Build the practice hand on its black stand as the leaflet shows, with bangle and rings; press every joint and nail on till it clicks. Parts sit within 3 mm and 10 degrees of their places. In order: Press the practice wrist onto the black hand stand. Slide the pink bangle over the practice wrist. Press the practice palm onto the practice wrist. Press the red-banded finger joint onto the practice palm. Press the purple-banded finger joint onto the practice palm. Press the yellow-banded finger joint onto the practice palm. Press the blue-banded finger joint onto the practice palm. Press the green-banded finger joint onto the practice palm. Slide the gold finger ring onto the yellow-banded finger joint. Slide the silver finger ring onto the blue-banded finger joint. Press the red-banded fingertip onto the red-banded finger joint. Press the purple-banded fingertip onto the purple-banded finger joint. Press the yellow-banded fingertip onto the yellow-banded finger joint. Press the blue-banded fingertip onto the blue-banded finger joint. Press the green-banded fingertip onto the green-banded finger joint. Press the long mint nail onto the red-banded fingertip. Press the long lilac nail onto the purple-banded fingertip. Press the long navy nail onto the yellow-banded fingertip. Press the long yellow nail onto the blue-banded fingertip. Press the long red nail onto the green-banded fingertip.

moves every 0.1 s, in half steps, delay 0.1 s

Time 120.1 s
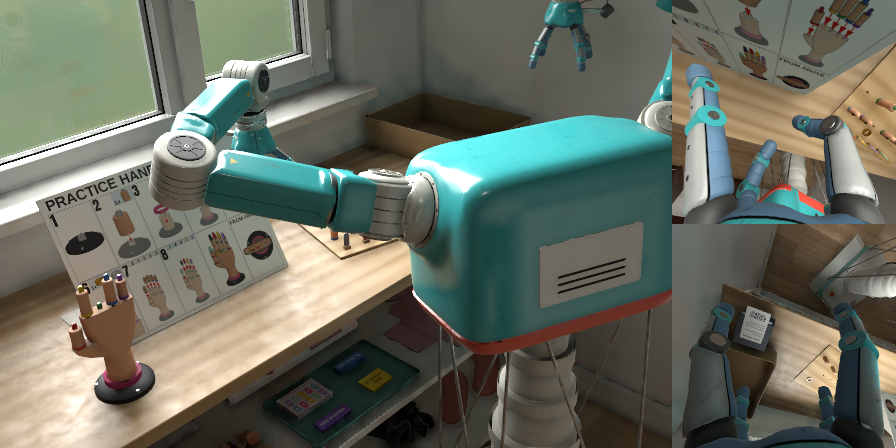C527 R615617662500600500406500465126t500427623i572500623m500572623r428500623e674586624 L454649583499600499471500596029t500521623i590500614m500479623r404500609e434608512

L561510589500504500500e503510612
L560512587502506499500
L560510587502506499500
L561512589500504500500
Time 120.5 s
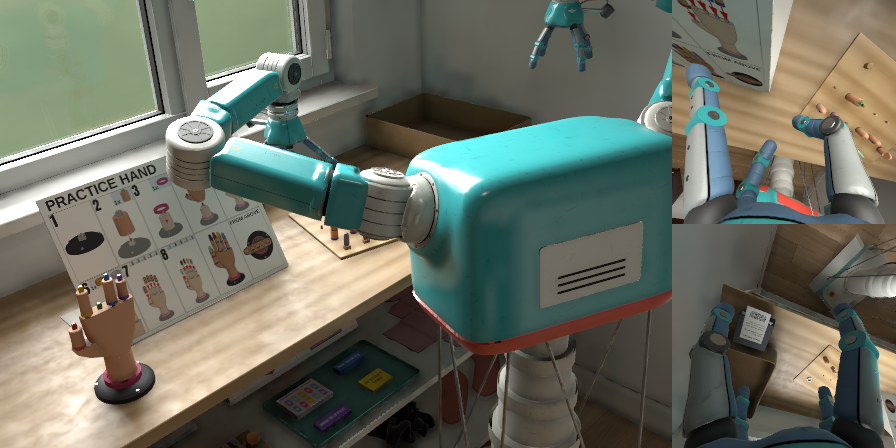C527 R615617662500600500406500465126t500427623i572500623m500572623r428500623e674586624 L467652603499600499475500597029t500521623i590500614m500479623r404500609e434611537

L560518587500504500500
L560524585502504499500
L556534580502504499500
L550548571
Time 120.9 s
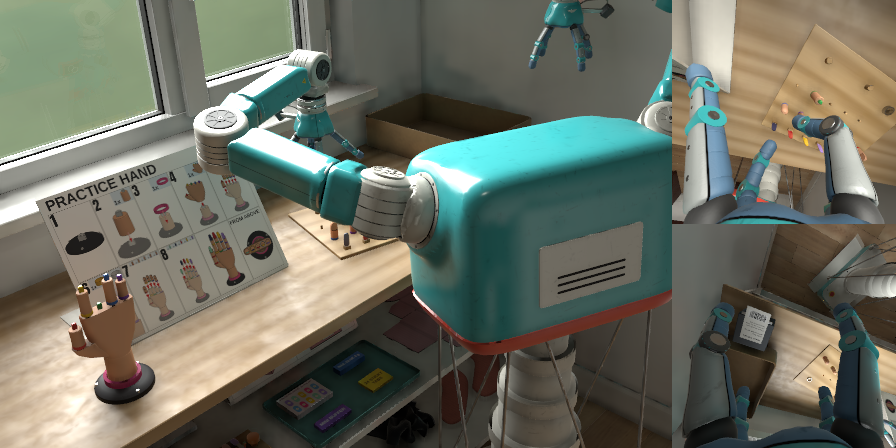C527 R615617662500600500406500465126t500427623i572500623m500572623r428500623e674586624 L480657623499600499477501597029t500521623i590500614m500479623r404500609e442615560

L539558557500504500500
L528564540
L517560522502502499500
L507550510
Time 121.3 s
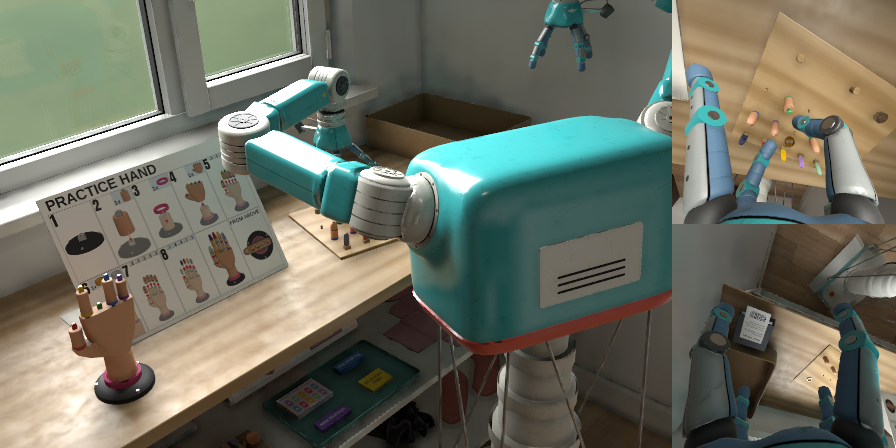C527 R615618662500600500406500465126t500427623i572500623m500572623r428500623e674586624 L488671634499600498480501598029t500521623i590500614m500479623r404500609e450621573

L503538503
L502524499
L501512498
hold
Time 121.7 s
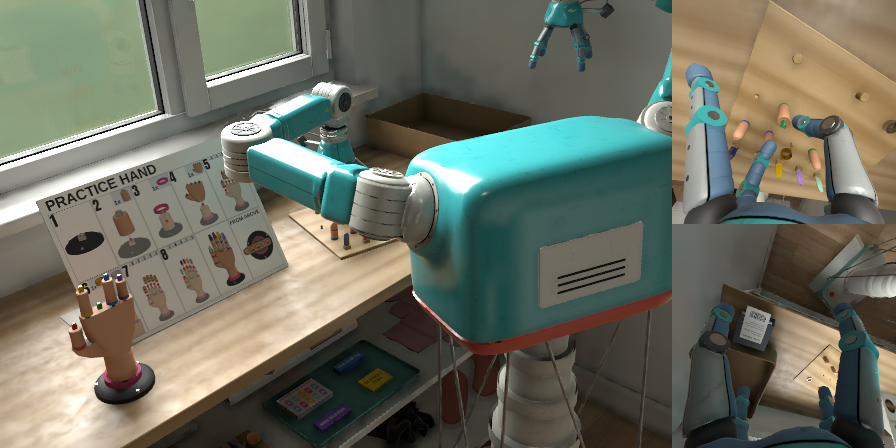C527 R615617662500600500406500465126t500427623i572500623m500572623r428500623e674586624 L489679635499600499480501598029t500521623i590500614m500479623r404500609e450626574

L499498498
hold
hold
L499512498
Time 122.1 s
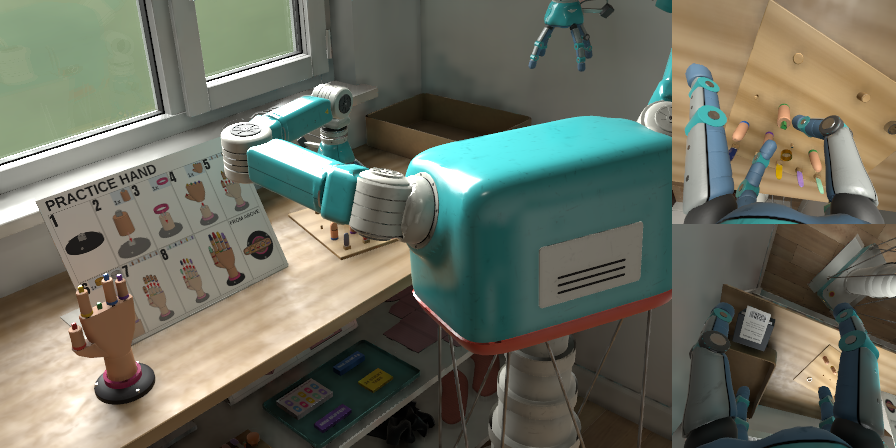C527 R615617662500600500406500465126t500427623i572500623m500572623r428500623e674586624 L489679635499600499480501598029t500521623i590500614m500479623r404500609e450626574

L500528500
L502538499
L502538499
L501534498
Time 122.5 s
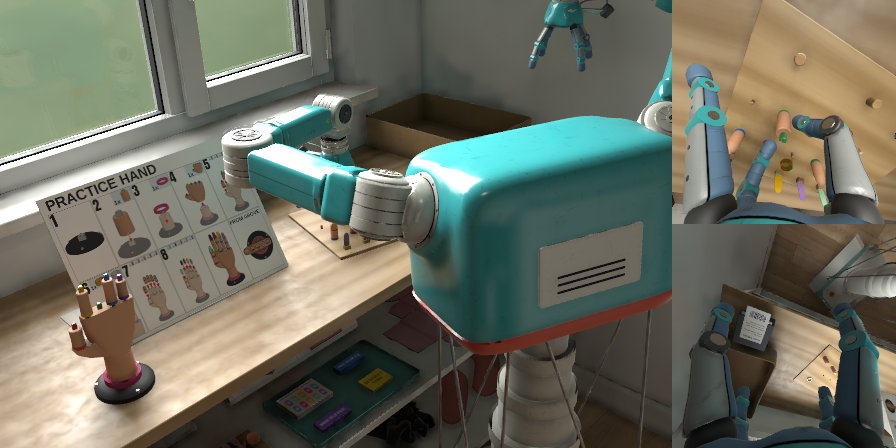C527 R615618662500600500406500465126t500427623i572500623m500572623r428500623e674586624 L489686635499600499480501598029t500521623i590500614m500479623r404500609e450629574

L499528498
L499518498
L500512500
hold
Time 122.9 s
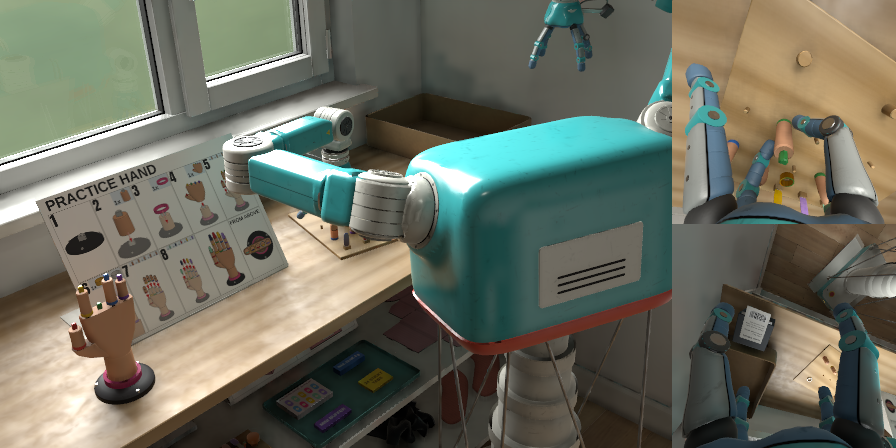C527 R615618662500600500406500465126t500427623i572500623m500572623r428500623e674586624 L489692635500600499480501598029t500521623i590500614m500479623r404500609e450633574

hold
hold
hold
Lt500495500i506500495m500504500
Lt500494500m500505500
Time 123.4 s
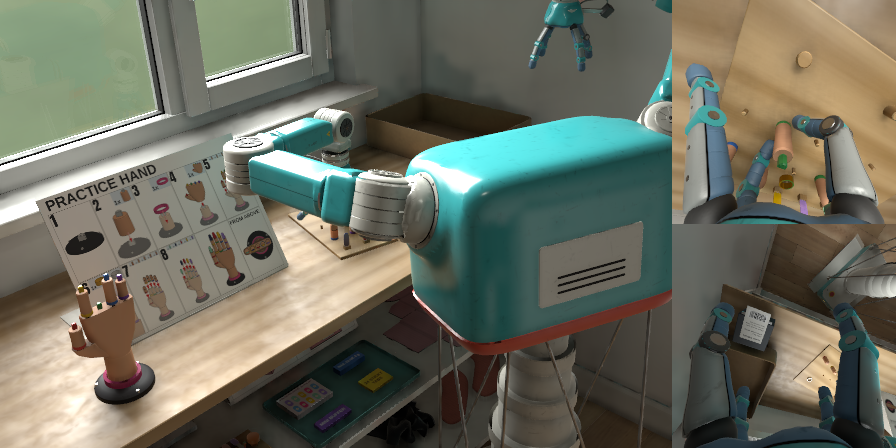C527 R615617662500600500406500465126t500427623i572500623m500572623r428500623e674586624 L489693635500600499480501598029t500521623i590500614m500479623r404500609e450633574

Lt500494500m500505500
Lt500496500m500506500
Lt500495498m500507497
Lt500487493i499500501m500518490r502500502
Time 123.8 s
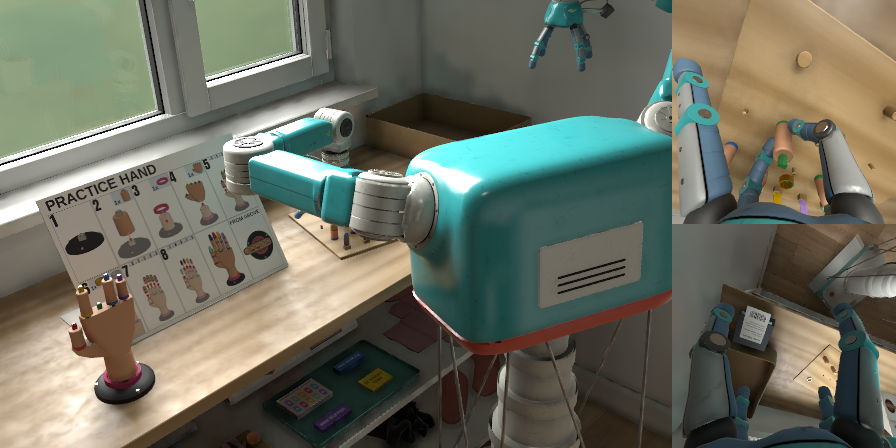C527 R615617662500600500406500465126t500427623i572500623m500572623r428500623e674586624 L489693635500600499480501598017t500515624i595500609m500484624r404500609e450633574

Lt500497498i501500499m500504498r501500500
Lt500493497i499500501m500509496r502500501
Lt500488494i497500503m500516492r503500503
Lt500483491i494500505m500523486r504500503
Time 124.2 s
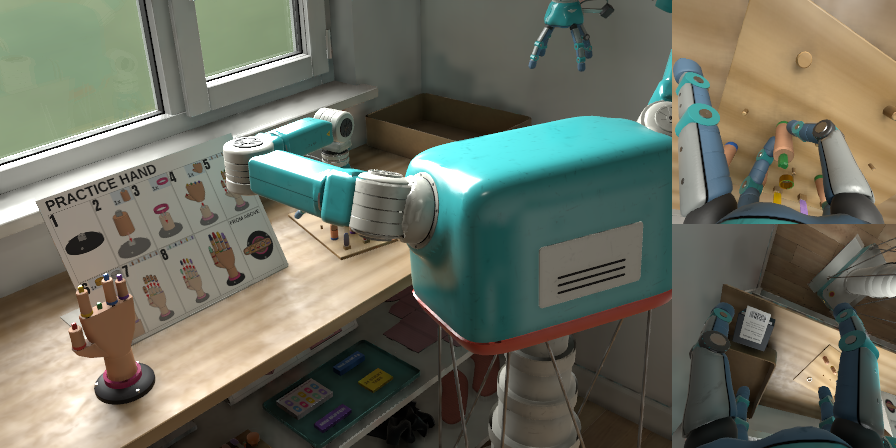C527 R615618662500600500406500465126t500427623i572500623m500572623r428500623e674586624 L489693635500600499480501598014t500513623i595500610m500486622r407500612e450633574

L501494498t500485491i493500505r505500503
L501484498t500487492i494500505m500521488r505500504
L499472498t500488493i495500504m500519489r506500504
L499468498t500489494i494500504m500517491r506500504
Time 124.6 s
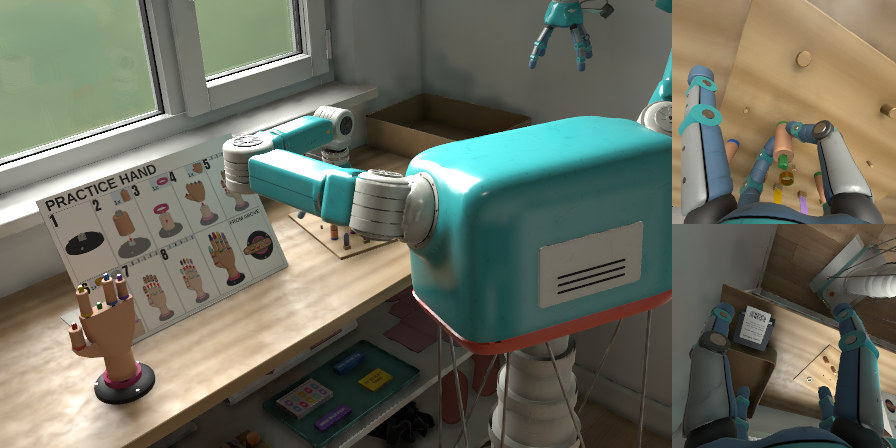C527 R615618662500600500406500465126t500427623i572500623m500572623r428500623e674586624 L489691635499600499480501598012t500512622i588500615m500486622r412500615e450633574

L501472498i496500502m500516491r504500503
L501482498t500490495i498500501m500516492r504500502
Lm500515492
Lr501500500
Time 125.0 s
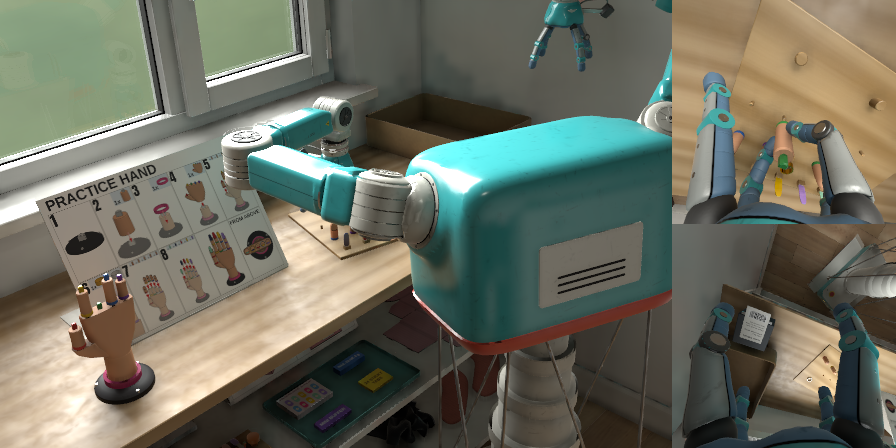C527 R615618662500600500406500465126t500427623i572500623m500572623r428500623e674586624 L489686635499600499480501598013t500512623i581500620m500486622r418500619e450630574

Lt500491495m500514493r502500501
L502496499t500492496m500513494r503500502
L501482498m500512494r504500502
L498464494r502500501
L493440483500498500500t500493496m500511494
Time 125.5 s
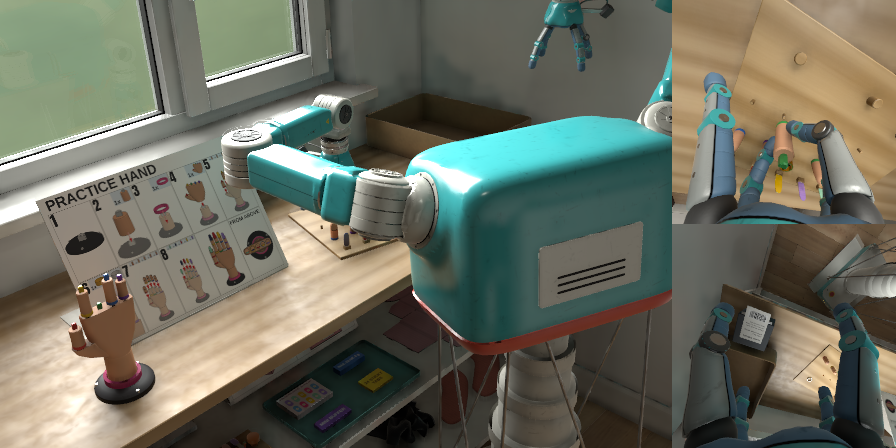C527 R615618662500600500406500465126t500427623i572500623m500572623r428500623e674586624 L489684635499600499480501598013t500513623i580500620m500486623r422500621e450629574

L485424469500496500500m500510495r501500500
L476420451
L467428435500496500500
L460438420t500492496m500512494r501500500e460458426
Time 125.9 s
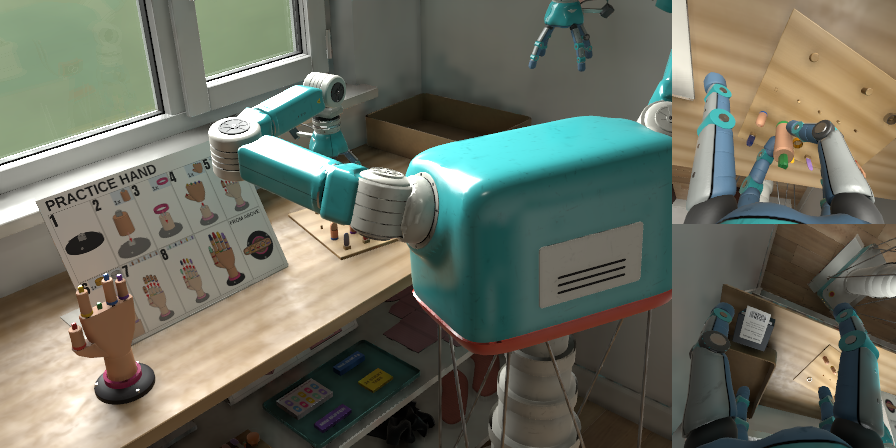C527 R615618662500600500406500465126t500427623i572500623m500572623r428500623e674586624 L484669627499600500478500598013t500513623i580500620m500486623r423500621e446622568

L456452413500496500500t500491495m500513493e459468416
L456462411500496500500e464474410
L453470409498494501500e469478405
L453472407498494501500m500514493
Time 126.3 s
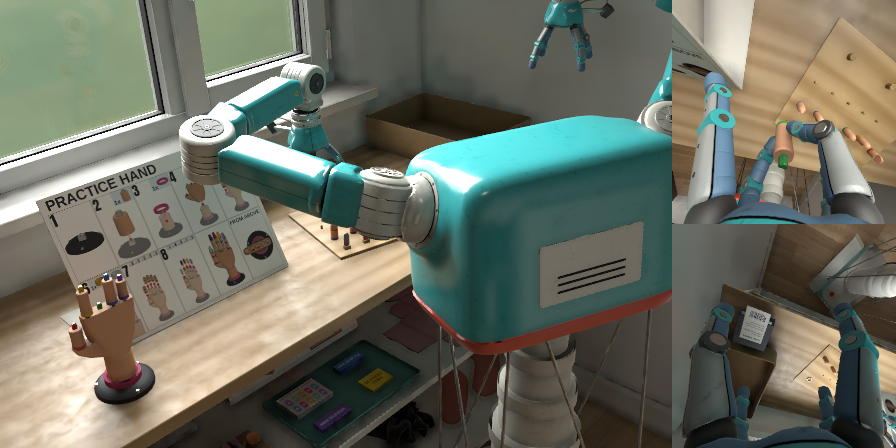C527 R615618662500600500406500465126t500427623i572500623m500572623r428500623e674586624 L474659608499600500474500597013t500513622i580500620m500486623r424500622e437615550

L453472407500496500500t500490495
L453474407500496500500m500515492
L451472410498494501500
L449472410498494501500m500514493
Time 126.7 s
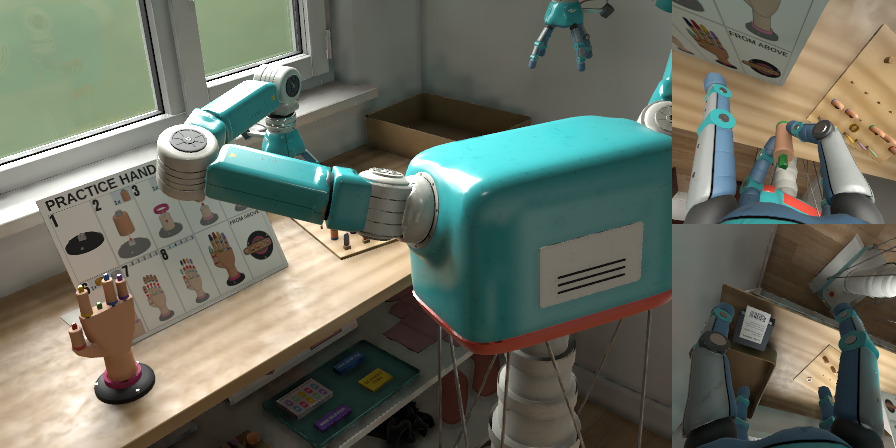C527 R615617662500600500406500465126t500427623i572500623m500572623r428500623e674586624 L464654588499600500471500596013t500513623i580500620m500486623r424500622e433610526

L447472409500496500500
L446474412500496500500
L444474414501494502500
L444474414499494502500t500491495m500513493
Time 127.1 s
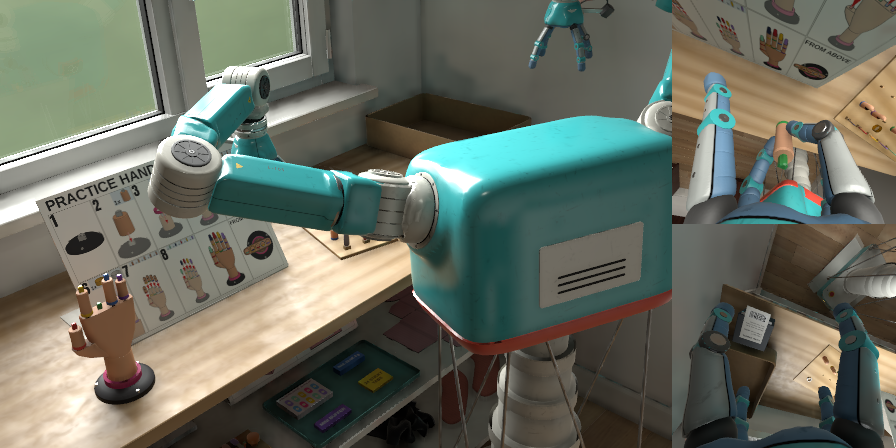C527 R615617662500600500406500465126t500427623i572500623m500572623r428500623e674586624 L452648568499600500467499594013t500512623i580500620m500486623r424500622e437605501

L442472415498496501500
L441472417500496500500t500492496e545496425
L439474418500494500500
L437474418500494500500
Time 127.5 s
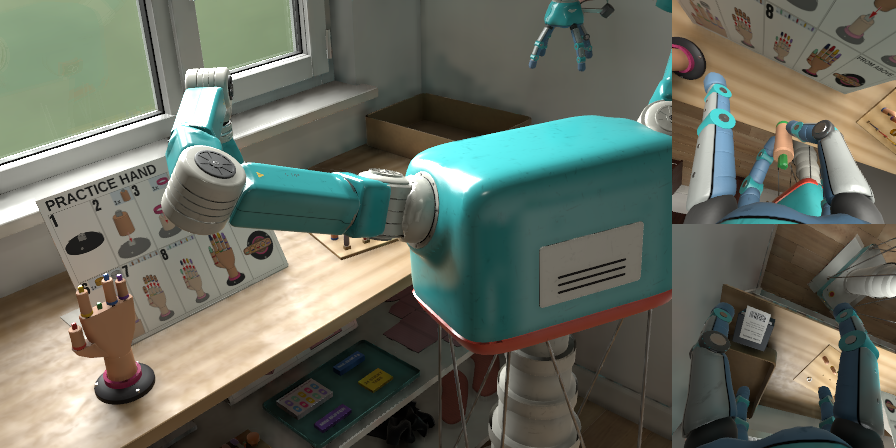C527 R615617662500600500406500465126t500427623i572500623m500572623r428500623e674586624 L439643550498600500463499593013t500513623i580500620m500486623r424500622e448603481

L435474417498494501500
L435472419499494502500
L433472419
L434474421501496502500e517506480
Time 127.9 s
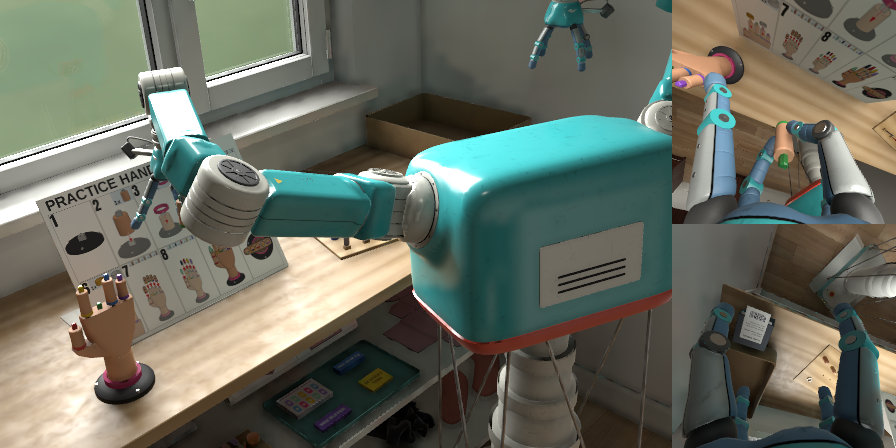C527 R615617662500600500406500465126t500427623i572500623m500572623r428500623e674586624 L424637532498600500459499591013t500513623i580500620m500486623r424500622e456602471

L432476422500494500500e509506489
L432476422e505502495
L431482420499496502500e501500498
L434492421499496502500
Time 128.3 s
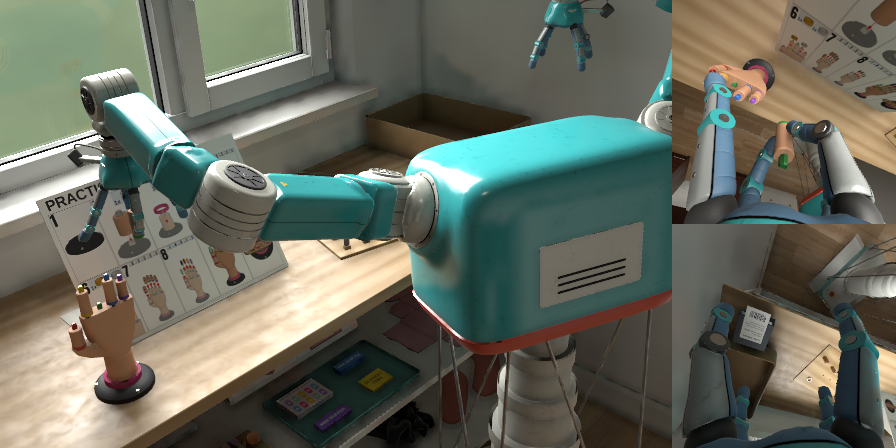C527 R615617662500600500406500465126t500427623i572500623m500572623r428500623e674586624 L409632515498600500456499590013t500513623i580500620m500486623r424500622e459603468

L437508426501496502500
L450528443501496502500
L469544463
L485548484498498501500
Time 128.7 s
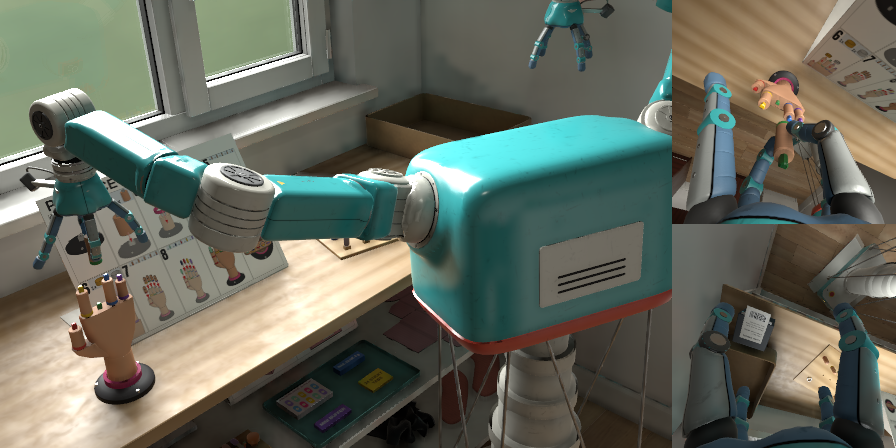C527 R615617662500600500406500465126t500427623i572500623m500572623r428500623e674586624 L397636501498600500454499589013t500513623i580500620m500486623r424500622e459603468

L495544495
L500540500e504514491
L502538499
L500528500
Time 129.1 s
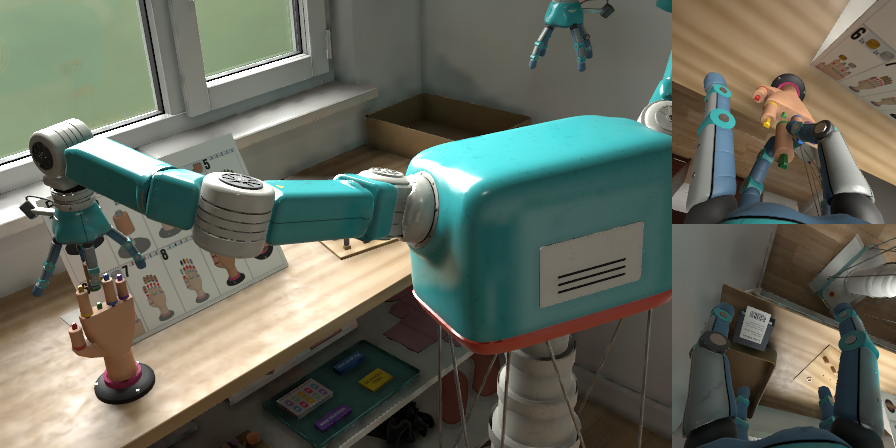C527 R615618662500600500406500465126t500427623i572500623m500572623r428500623e674586624 L395646500498600499453499588013t500513623i581500620m500486623r424500622e459605466

L500516500
L500508500
hold
hold
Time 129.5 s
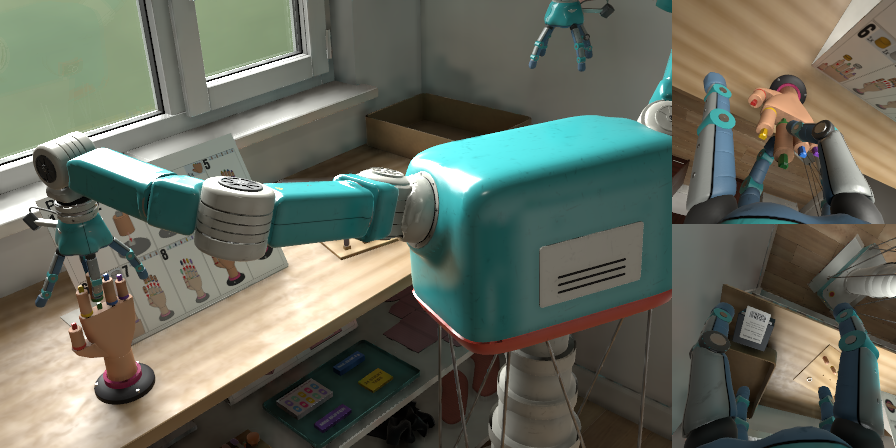C527 R615617662500600500406500465126t500427623i572500623m500572623r428500623e674586624 L395650500498600499453499588013t500513623i581500620m500486623r424500622e460606466

hold
L502502499
L502506499
L502504499502502499500m500512494
L499502498
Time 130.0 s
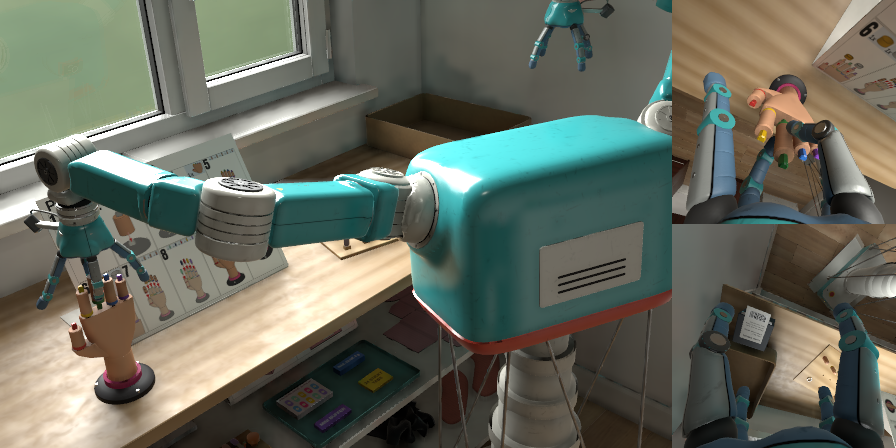C527 R615617662500600500406500465126t500427623i572500623m500572623r428500623e674586624 L396651500498600500453499588013t500513623i581500620m500486623r424500622e460606465

L499504498
L500506500
L500506500
L502506499
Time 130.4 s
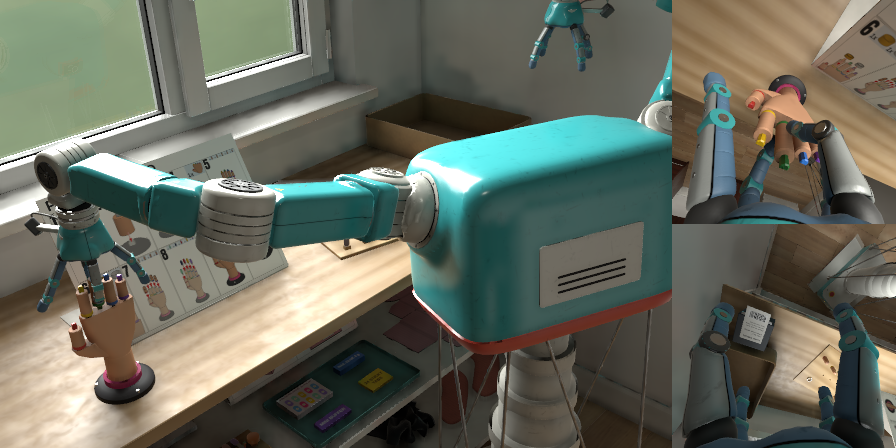C527 R615617662500600500406500465126t500427623i572500623m500572623r428500623e674586624 L395653500498600500454499589013t500513623i581500620m500486623r424500622e460606465

hold
L499502498
hold
hold
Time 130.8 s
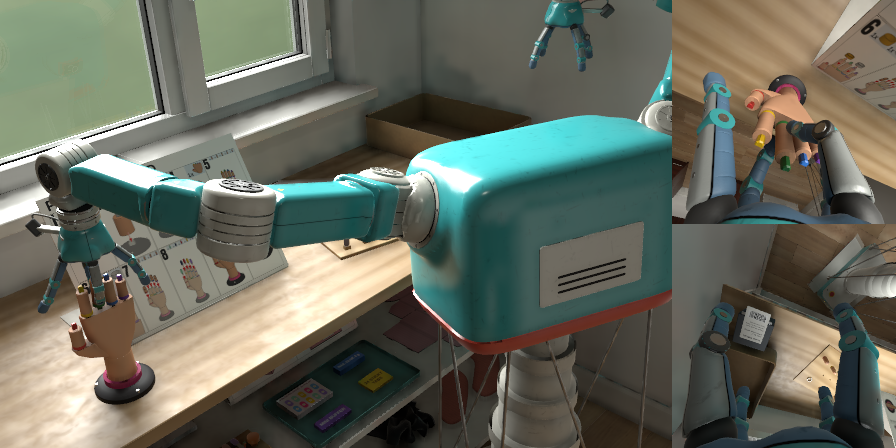C527 R615617662500600500406500465126t500427623i572500623m500572623r428500623e674586624 L396653500498600500454499589013t500513623i581500620m500486622r424500622e460606465

L499506498
L499512498
L500514500
L500516500t500490495m500513494
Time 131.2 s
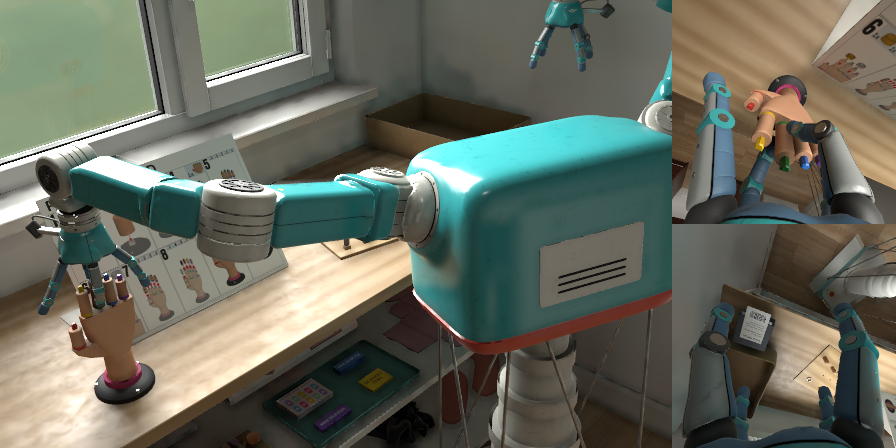C527 R615618662500600500406500465126t500427623i572500623m500572623r428500623e674586624 L396654500497600500454498589012t500512622i581500620m500487622r424500622e460606465

L499520498t500489494m500515493
L499520498t500488493m500517491
L499516498t500487493
L500512500m500518490
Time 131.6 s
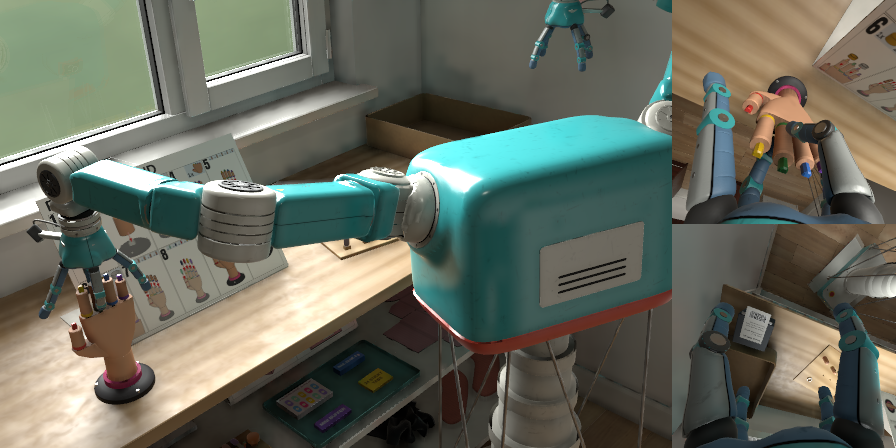C527 R615618662500600500406500465126t500427623i572500623m500572623r428500623e674586624 L395656500497600500454498589012t500512622i581500620m500487622r424500622e460607465

L500504500t500485491m500521488
L500496500t500484491m500522487
L502496499t500484490m500523486
hold
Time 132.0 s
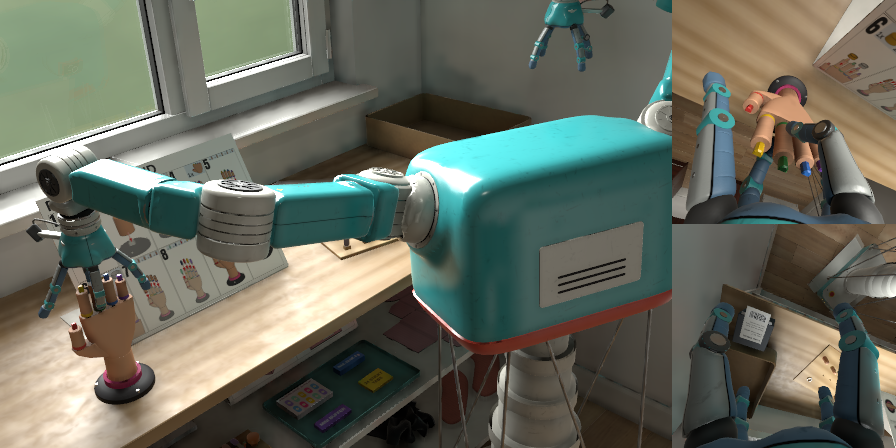C527 R615618662500600500406500465126t500427623i572500623m500572623r428500623e674586624 L395655500498600500454499589012t500512622i581500620m500487622r424500622e460606465

hold
Lt500488494i503500498m500517491
Lt500496498i501500499m500506497
Lt500501500i501500500m500499500
Lt500502500m500498500
Lt500503500m500497500
L499498498t500504500m500496500
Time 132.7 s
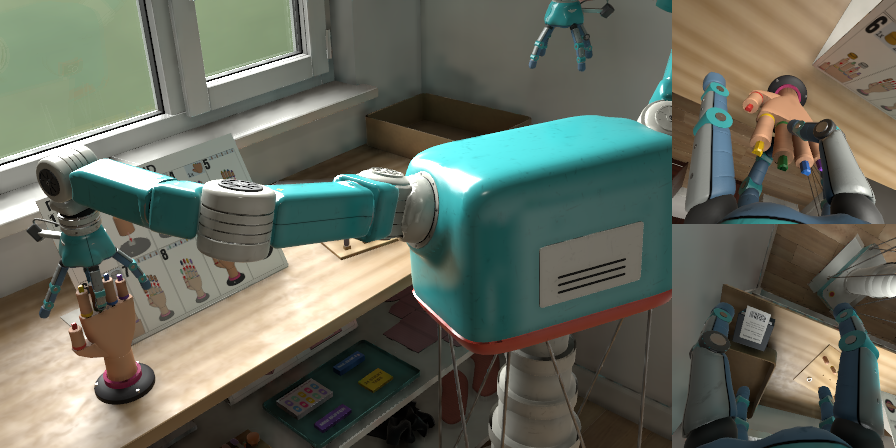C527 R615617662500600500406500465126t500427623i572500623m500572623r428500623e674586624 L396655500498600500454499589016t500514623i581500620m500485622r424500622e460606465

Lt500508500i507500495m500492500r491500495
Li511500492r486500492
Li511500492m500495501
Li509500493r487500491
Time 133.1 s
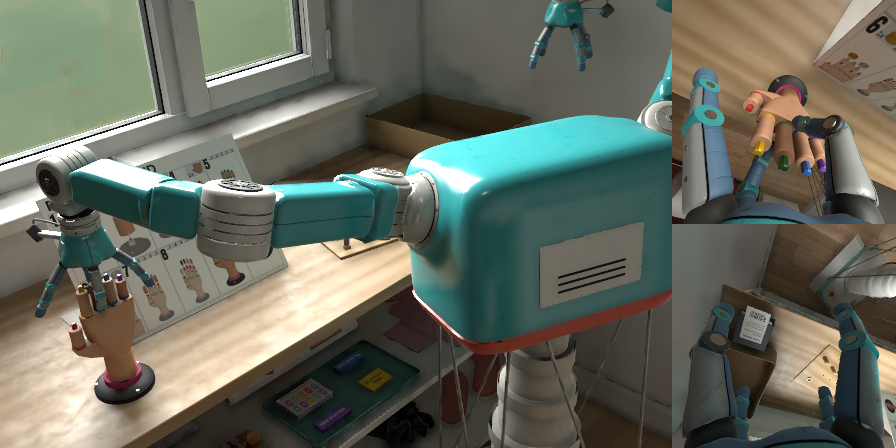C527 R615617662500600500406500465126t500427623i572500623m500572623r428500623e674586624 L395655500498600500454499589030t500522623i588500615m500478622r416500617e460606465

Lt500501501i506500495r491500494
hold
L500496500t500501500r497500497
L500484500r499500499
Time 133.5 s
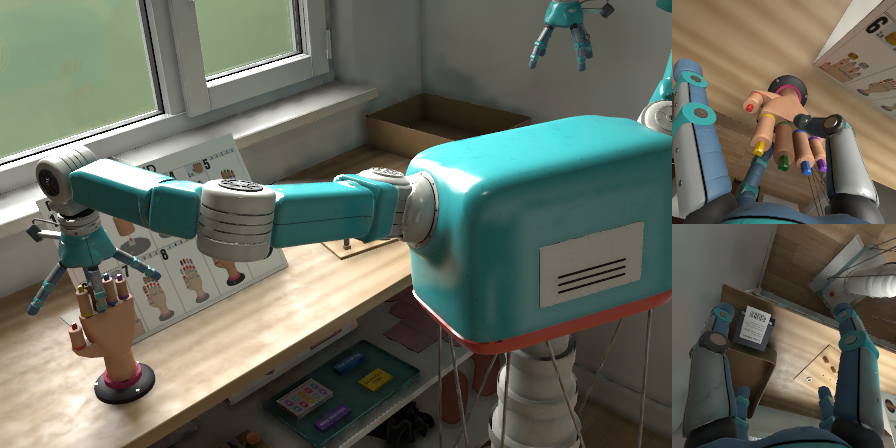C527 R615617662500600500406500465126t500427623i572500623m500572623r428500623e674586624 L395655500498600500454499589033t500523624i595500609m500477623r405500609e460606465

L502470499i501500499
L502458499e499500502
L502452499
L505450505500502500500
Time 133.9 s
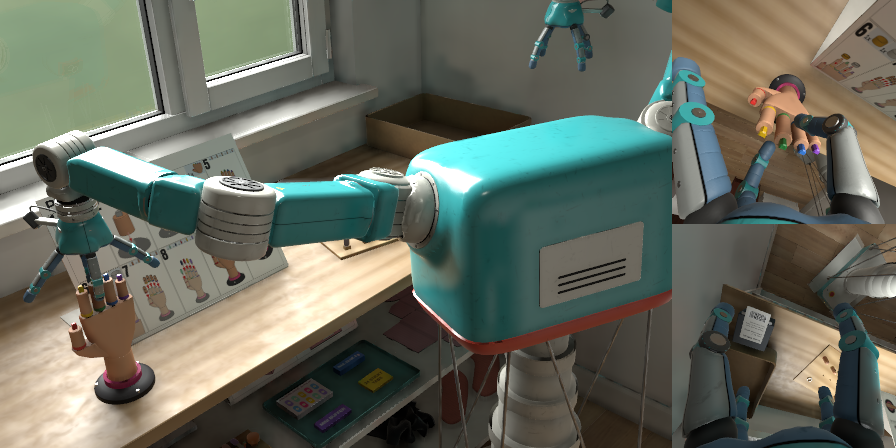C527 R615618662500600500406500465126t500427623i572500623m500572623r428500623e674586624 L396648500498600500454499589034t500524623i596500609m500477623r404500609e460606466

L515452515500506500500
L538466539500514500500
L559486562498520501500
L570502571498524501500e506506492
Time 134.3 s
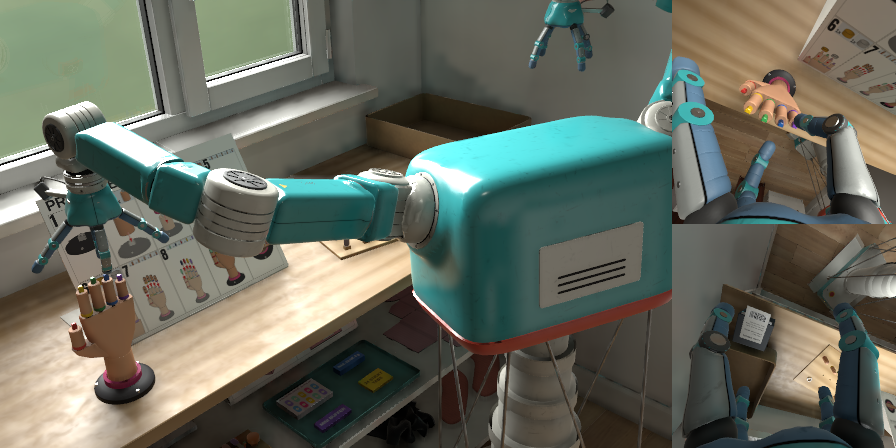C527 R615617662500600500406500465126t500427623i572500623m500572623r428500623e674586624 L401640506497600500461499592034t500524623i596500608m500477623r404500609e460604466

L571512575500526500500e499510496
L572518577501526498500e494506502
L572522577499528498500e488504508
L572522577500530500500e483504513
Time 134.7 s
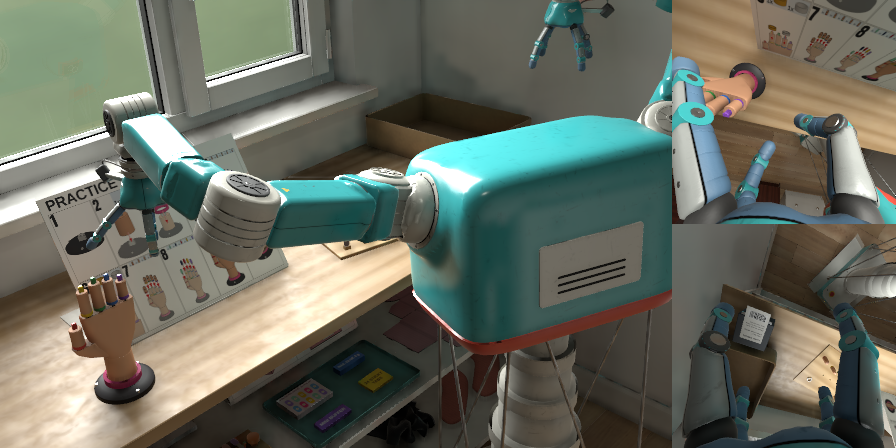C527 R615617662500600500406500465126t500427623i572500623m500572623r428500623e674586624 L417644523498600500479500598034t500524623i596500608m500477623r404500609e461605465

L569522574502530499500e478504519
L570522576501530498500
L571522575499532498500
L571522575500532500500
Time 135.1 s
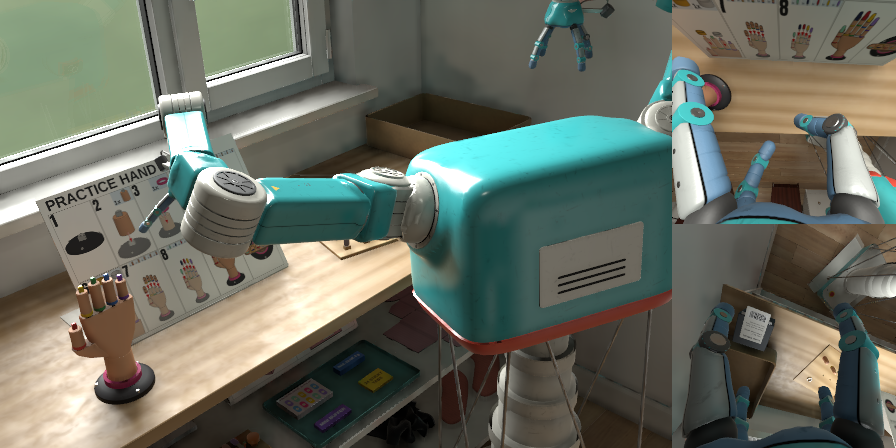C527 R615617662500600500406500465126t500427623i572500623m500572623r428500623e674586624 L433649540498600500503500600034t500524623i596500608m500477623r404500609e456606470

L570522576500532500500
L571522575499532498500
L571522575499534498500
L571522575500534500500
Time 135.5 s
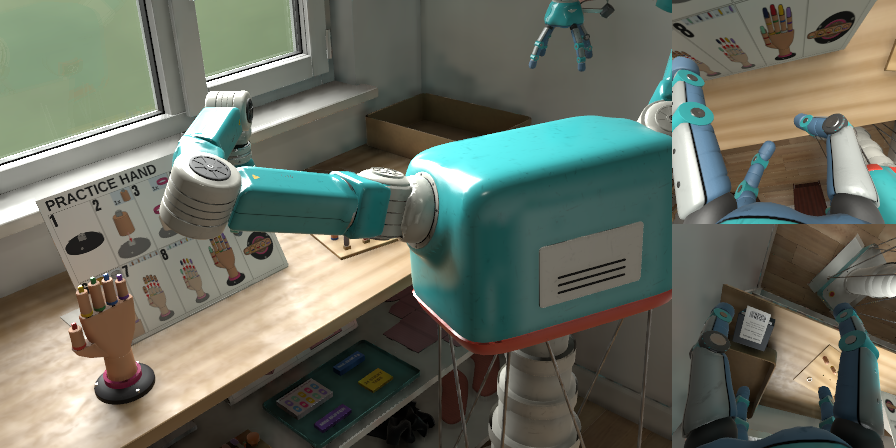C527 R615617662500600500406500465126t500427623i572500623m500572623r428500623e674586624 L449655556498600500527501596034t500524623i596500608m500477623r404500609e446605482

L571522575500534500500
L570522576500534500500
L571522575501532498500
L571522575501532498500e480512618
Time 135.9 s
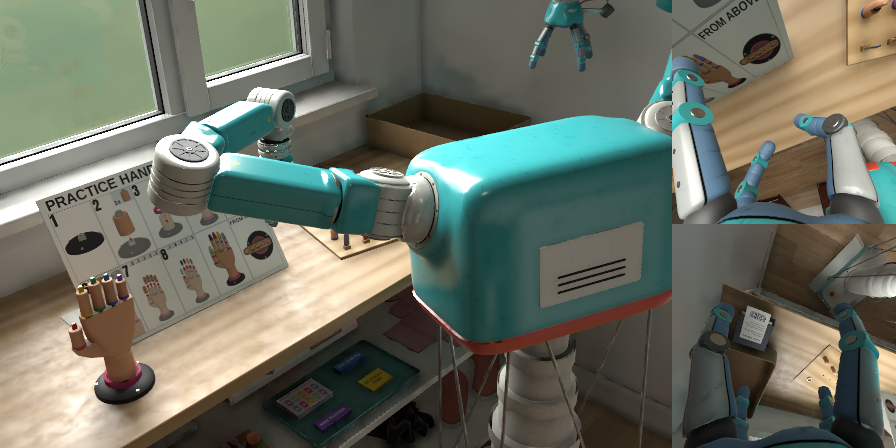C527 R615617662500600500406500465126t500427623i572500623m500572623r428500623e674586624 L464660573498600500552501586034t500524623i596500608m500477623r404500609e436606504

L571522575500532500500e489510622
L571522573500532500500e502514624
L571522575500532500500e510520622
L571522575500532500500e522518619
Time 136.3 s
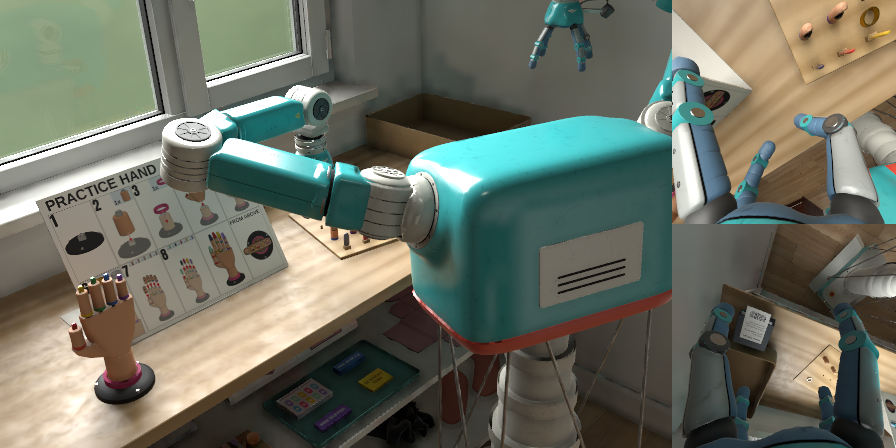C527 R615618662500600500406500465126t500427623i572500623m500572623r428500623e674586624 L480666590499600499571501570034t500524623i596500608m500477623r404500609e434609531

L571522573500530500500
L571524573502528499500
L568528572502528499500
L565534569500526500500
